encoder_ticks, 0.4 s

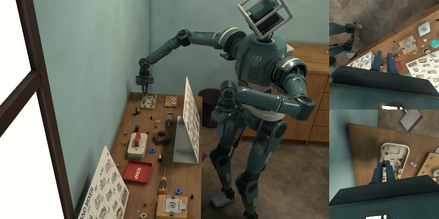R joints 66 70 -101 59 -80 58 -89, 401 -596 59, -2 -1 -100, -97 25 1, 11. L joints 99 52 -84 88 -85 102 138, 500 296 371, 0 -1 -100, 98 18 0, 16. Torso joints 475. Base. Camera 1304 1165 1275, -43 -71 -56, -86 50 2
2797,2845,904,2715,1143,2710,1033,11,3169,2636,1087,3053,1084,3209,3617,16,475,0,0,2048

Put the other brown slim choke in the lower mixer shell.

2786,2833,905,2694,1152,2704,1021,0,3169,2636,1087,3053,1084,3209,3617,16,475,0,0,2048
